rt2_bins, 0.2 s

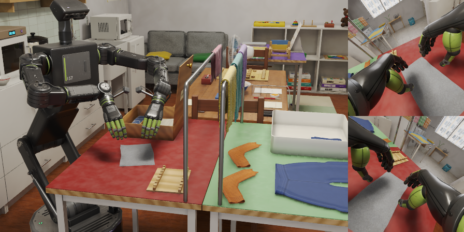R 517 -83 882, 25 12 -96, 84 -53 15, 49, tips 14 15 124, 21 79 125, 4 79 125, -12 80 121, -27 81 109. L 587 -9 883, -10 -26 -96, -58 80 -16, 50, tips 15 -14 124, 21 -79 125, 4 -80 125, -12 -79 121, -28 -82 109. Base. Camera 1863 -1270 1527, -63 72 -30, 75 66 -1

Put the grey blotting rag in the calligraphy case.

0 128 126 128 129 128 128 123 128 128 128 128 128 128 128 128 128 128 128 128 128 128 128 129 126 128 129 128 128 120 128 128 128 128 128 128 128 128 128 128 128 128 128 128 128 128 129 128
